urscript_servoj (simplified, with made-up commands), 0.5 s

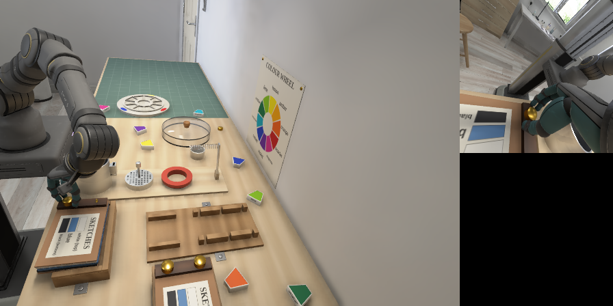R joints 33 47 -34 72 8 101 153, 258 -346 875, -1 0 -100, -78 63 1, 30, tips 13 18 104, 20 60 105, 5 60 105. Torso joints 469. Base. Camera 437 -879 1350, 29 79 -54, 95 -27 13
servoj([0.5843, 0.8142, -0.5858, 1.2645, 0.1424, 1.7695, 2.6665])
rq_move(161)
set_thumb([0.013, 0.018, 0.104])
set_index([0.020, 0.060, 0.105])
set_middle([0.005, 0.060, 0.105])
set_torso([0.469])
set_base([0.000, 0.000, 0.0000])

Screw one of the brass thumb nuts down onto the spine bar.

servoj([0.3874, 0.5303, -0.5175, 1.6769, -0.3348, 1.3087, 2.1579])
rq_move(159)
